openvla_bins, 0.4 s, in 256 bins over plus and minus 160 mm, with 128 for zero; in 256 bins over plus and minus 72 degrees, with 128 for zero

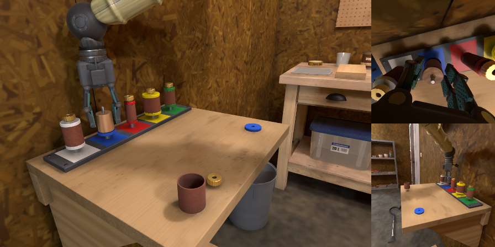R -217 -19 638, 4 93 37, 91 -19 37, 51. Base. Camera 1165, -4 -93 -37

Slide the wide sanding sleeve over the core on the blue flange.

136 102 105 128 128 128 116 128 128 128
